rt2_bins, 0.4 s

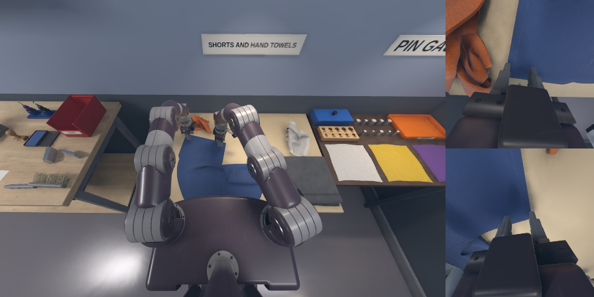R 544 8 844, 1 0 -100, 95 -31 1, 40. L 598 212 843, 1 0 -100, -98 20 -1, 40. Base. Head 0 58. Camera 14 1 1623, 53 0 -85, 0 -100 0

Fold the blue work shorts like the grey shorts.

0 129 136 119 128 130 136 147 130 126 118 130 130 118 147 128 128 128 128 128
